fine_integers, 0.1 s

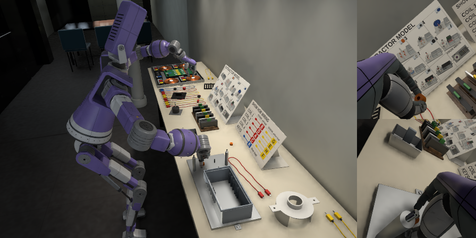R 449 -310 30, 1 2 -100, 37 93 3, 22, tips 15 21 124, 15 71 126, 6 44 72, -10 41 64. L 540 323 272, 0 0 -100, -99 15 0, 4, tips 16 -33 124, 17 -59 126, 6 -45 63, -10 -43 56. Base. Camera 198 -1318 883, 12 86 -49, 98 -17 -6
44930,-31014,3031,5855,30773,381,2151,1519,2101,12408,1532,7095,12567,644,4408,7179,-993,4079,6448,54003,32290,27204,20514,-23756,-41,378,1647,-3331,12381,1661,-5919,12573,640,-4497,6269,-1000,-4328,5559,0,0,0

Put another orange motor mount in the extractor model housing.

45784,-30506,5726,6385,30662,380,1921,1519,2294,12510,1526,7073,12563,636,4351,7413,-993,4014,6571,53999,32295,27212,20515,-23757,-39,0,1756,-4918,11815,1880,-4241,11952,637,-4497,6258,-998,-4331,5551,4,4,0
